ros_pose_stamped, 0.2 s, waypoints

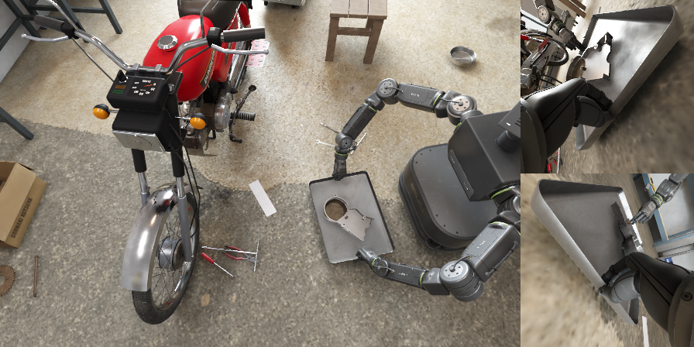R 497 -236 55, 30 1 -96, -2 100 0, 0, tips 13 34 104, 19 43 104, 5 43 106, -9 36 47, -18 36 43. L 493 180 55, 30 -1 -96, 0 100 -1, 0, tips 13 -35 104, 19 -44 105, 6 -44 105, -8 -36 47, -18 -35 42. Base. Camera 883 484 1551, 0 -48 -88, -99 15 -7
right_pose: {position: {x: 0.4968, y: -0.2358, z: 0.0553}, orientation: {x: -0.008, y: 0.989, z: 0.001, w: 0.149}}
right_gripper: {position: 0.0000}
right_thumb: {thumb_x: 0.0132, thumb_y: 0.0338, thumb_z: 0.1036}
right_index: {index_x: 0.0195, index_y: 0.0427, index_z: 0.1044}
right_middle: {middle_x: 0.0052, middle_y: 0.0425, middle_z: 0.1056}
right_ring: {ring_x: -0.0087, ring_y: 0.0363, ring_z: 0.0471}
right_little: {little_x: -0.0183, little_y: 0.0357, little_z: 0.0427}
left_pose: {position: {x: 0.4930, y: 0.1799, z: 0.0553}, orientation: {x: -0.001, y: 0.989, z: -0.003, w: 0.149}}
left_gripper: {position: 0.0000}
left_thumb: {thumb_x: 0.0131, thumb_y: -0.0354, thumb_z: 0.1040}
left_index: {index_x: 0.0194, index_y: -0.0442, index_z: 0.1046}
left_middle: {middle_x: 0.0055, middle_y: -0.0441, middle_z: 0.1054}
left_ring: {ring_x: -0.0082, ring_y: -0.0359, ring_z: 0.0469}
left_little: {little_x: -0.0184, little_y: -0.0351, little_z: 0.0424}
base: {forward: 0.0000, left: 0.0000, turn_left: 0.000}

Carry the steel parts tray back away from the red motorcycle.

right_pose: {position: {x: 0.4969, y: -0.2098, z: 0.0416}, orientation: {x: -0.002, y: 0.989, z: 0.002, w: 0.150}}
right_thumb: {thumb_x: 0.0210, thumb_y: 0.0764, thumb_z: 0.0689}
right_index: {index_x: 0.0135, index_y: 0.0209, index_z: 0.0906}
right_middle: {middle_x: 0.0022, middle_y: 0.0165, middle_z: 0.0847}
right_ring: {ring_x: -0.0080, ring_y: 0.0348, ring_z: 0.0476}
right_little: {little_x: -0.0180, little_y: 0.0357, little_z: 0.0426}
left_pose: {position: {x: 0.4935, y: 0.2052, z: 0.0406}, orientation: {x: -0.007, y: 0.989, z: 0.001, w: 0.148}}
left_thumb: {thumb_x: 0.0204, thumb_y: -0.0794, thumb_z: 0.0680}
left_index: {index_x: 0.0146, index_y: -0.0217, index_z: 0.0900}
left_middle: {middle_x: 0.0023, middle_y: -0.0195, middle_z: 0.0873}
left_ring: {ring_x: -0.0082, ring_y: -0.0361, ring_z: 0.0468}
left_little: {little_x: -0.0179, little_y: -0.0342, little_z: 0.0431}
base: {forward: -0.0005, left: 0.0000, turn_left: 0.000}
